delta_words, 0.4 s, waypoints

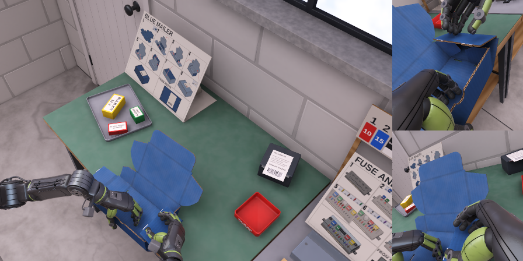R -124 1048 496, -65 50 57, 65 -3 76, 42, tips 15 19 124, 21 75 126, 4 75 125, -16 77 121, -34 84 109. L -235 1141 541, 4 96 -26, -97 -2 -22, 53, tips 16 -10 124, 21 -78 125, 4 -78 124, -12 -72 120, -28 -76 109. Base. Camera 2012, 0 77 64, 100 0 0

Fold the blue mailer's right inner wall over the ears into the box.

R right 27 down 12 near 8 tipnear 1 tipleft 1 open 15t500491500i500509500m500508500r503515500l506502500 L left 2 down 10 near 2 tipnear 1 tipleft 1 close 1t500499500i500501500m500499501r500498502 B500500500
